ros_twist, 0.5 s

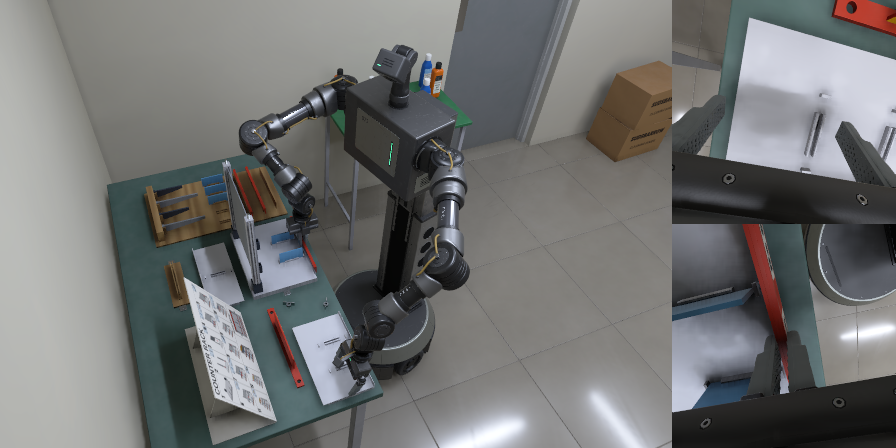R 386 -83 904, 0 0 -100, -97 26 0, 9. L 599 458 907, 25 -15 -96, -26 -96 8, 110. Base. Camera 1158 1082 2428, -44 -55 -72, -80 60 3

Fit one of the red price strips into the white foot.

right_twist: {linear: {x: 0.004, y: -0.002, z: -0.023}, angular: {x: 0.00, y: 0.01, z: 0.00}}
right_gripper: {position: 0.000}
left_twist: {linear: {x: 0.000, y: 0.000, z: 0.000}, angular: {x: 0.00, y: 0.00, z: 0.00}}
left_gripper: {position: 0.110}
cmd_vel: {linear: {x: 0.000, y: 0.000}, angular: {z: 0.000}}
